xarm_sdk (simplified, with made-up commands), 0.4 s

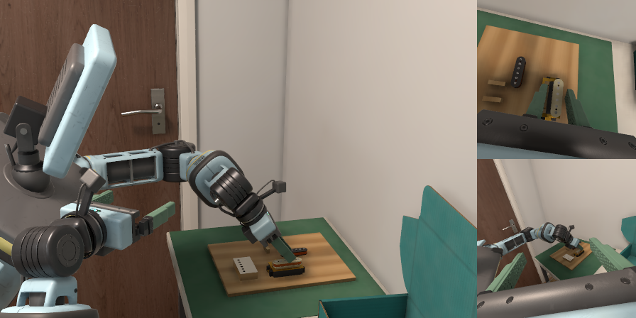R 386 -140 1132, 38 92 -7, 93 -38 3, 110. L 646 202 864, 61 11 -79, 22 -98 3, 32. Camera 599 -1050 1552, -5 94 -35, 100 6 1
right.set_servo_cartesian([386.2, -140.4, 1131.7, 158.3, -85.7, 89.6])
right.set_gripper_position(850)
left.set_servo_cartesian([645.6, 202.1, 864.3, 177.9, -38.2, 13.9])
left.set_gripper_position(245)

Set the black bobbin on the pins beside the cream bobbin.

right.set_servo_cartesian([386.1, -140.2, 1131.6, 158.3, -85.7, 89.6])
left.set_servo_cartesian([648.3, 219.7, 868.2, 178.0, -38.2, -3.3])
left.set_gripper_position(322)
